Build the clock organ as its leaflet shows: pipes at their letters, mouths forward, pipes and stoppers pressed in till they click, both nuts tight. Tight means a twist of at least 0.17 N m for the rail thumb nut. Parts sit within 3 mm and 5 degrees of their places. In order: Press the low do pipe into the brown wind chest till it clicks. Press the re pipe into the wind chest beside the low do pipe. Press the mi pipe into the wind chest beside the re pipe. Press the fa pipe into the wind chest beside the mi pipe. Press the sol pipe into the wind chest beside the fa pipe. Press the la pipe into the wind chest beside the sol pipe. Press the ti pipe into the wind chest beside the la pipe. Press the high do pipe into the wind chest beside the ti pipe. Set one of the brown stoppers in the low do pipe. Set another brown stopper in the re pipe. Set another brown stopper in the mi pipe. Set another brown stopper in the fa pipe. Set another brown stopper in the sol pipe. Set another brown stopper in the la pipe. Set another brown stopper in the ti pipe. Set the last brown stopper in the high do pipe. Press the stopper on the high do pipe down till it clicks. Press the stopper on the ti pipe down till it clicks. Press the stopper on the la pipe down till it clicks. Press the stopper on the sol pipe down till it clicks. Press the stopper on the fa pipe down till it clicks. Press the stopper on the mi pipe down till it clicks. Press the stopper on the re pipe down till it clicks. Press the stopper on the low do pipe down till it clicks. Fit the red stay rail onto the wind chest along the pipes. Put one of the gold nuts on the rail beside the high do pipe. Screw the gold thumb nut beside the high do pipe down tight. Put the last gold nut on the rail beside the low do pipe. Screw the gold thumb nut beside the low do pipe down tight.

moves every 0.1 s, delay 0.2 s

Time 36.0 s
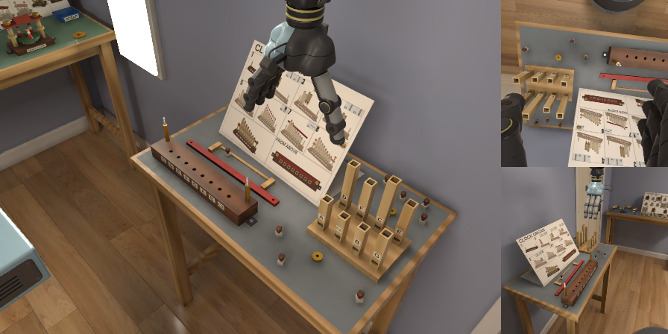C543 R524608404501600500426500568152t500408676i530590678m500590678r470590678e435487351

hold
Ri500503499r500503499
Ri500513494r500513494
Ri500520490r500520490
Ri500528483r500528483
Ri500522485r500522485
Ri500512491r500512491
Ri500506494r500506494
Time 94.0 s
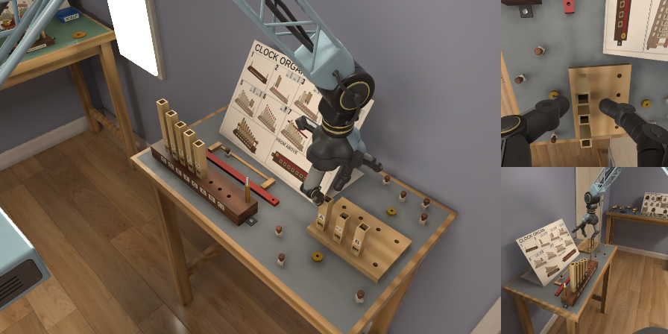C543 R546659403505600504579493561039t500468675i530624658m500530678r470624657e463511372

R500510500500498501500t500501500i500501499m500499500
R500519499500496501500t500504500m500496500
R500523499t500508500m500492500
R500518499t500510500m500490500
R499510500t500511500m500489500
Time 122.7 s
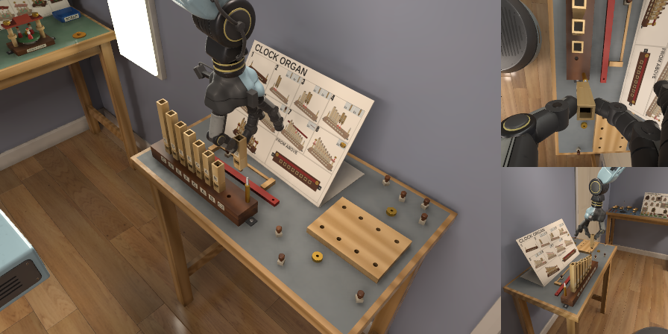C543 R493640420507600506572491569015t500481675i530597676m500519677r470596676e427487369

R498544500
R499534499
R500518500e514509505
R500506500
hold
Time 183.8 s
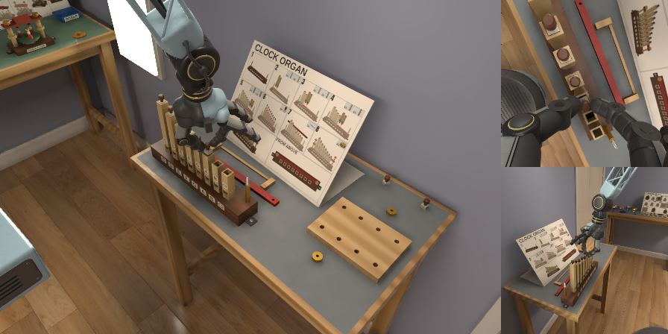C543 R476652436501596527594491532011t500483676i530616664m500518678r470615664e436490366

R500507500
hold
hold
hold
Rt500501499m500498499
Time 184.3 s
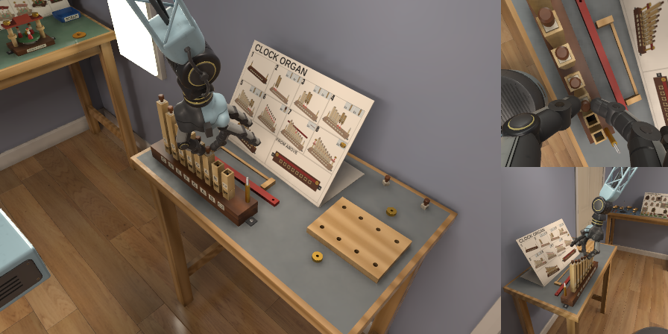C543 R476654436500596527594491532011t500483676i530616664m500518678r470615664e438492366

Rt500501500m500499500
Rt500499500m500501500
hold
Rt500499500m500501500
Rt500498500m500501500
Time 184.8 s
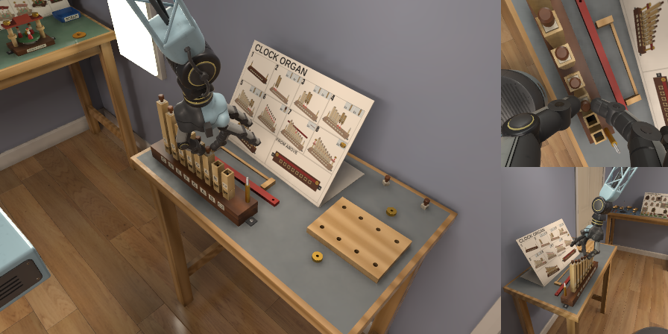C543 R476654436501596527594491532013t500483676i530616664m500518678r470615664e438491366

Rt500497500m500503500
Rt500492500i500503498m500507500r500503498
Rt500491500i500506496m500507500r500506495
Ri500507495m500504500r500507494
Ri500505496r500506495
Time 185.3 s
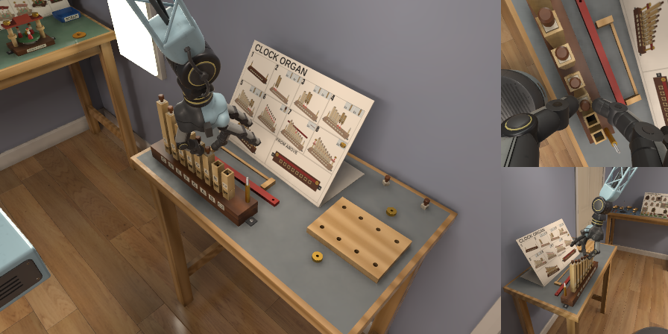C543 R476654436501596527594491532022t500478676i530618663m500523678r470616664e438491366

Rr500504497
Ri500501498r500503498
hold
R500498500i500502498
R500487500i500503497
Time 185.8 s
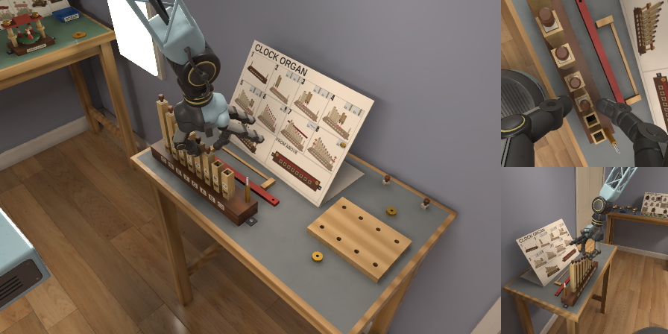C543 R476654436501596527594491532030t500472676i530622659m500525678r470625657e438491366

R503474499i500503497
R513463498499496499500i500505496
R526459498498492499500
R536458498497487499500i500505496
R540459498496484499500i500504496
